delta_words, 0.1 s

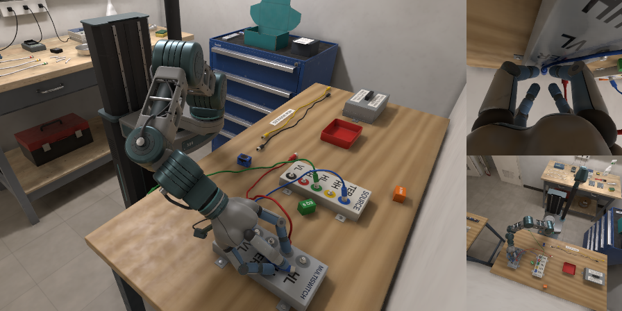R 99 517 368, 74 64 -21, 63 -54 55, 32, tips 0 -25 158, 26 0 158, 0 25 157, -26 0 158. Base. Camera 583, 1 58 81, 100 -2 0

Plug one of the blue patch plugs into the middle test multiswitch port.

R right 8 up 2 near 2 cw 1 open 1t500500500i500500499m500500500r500500500 B500500500
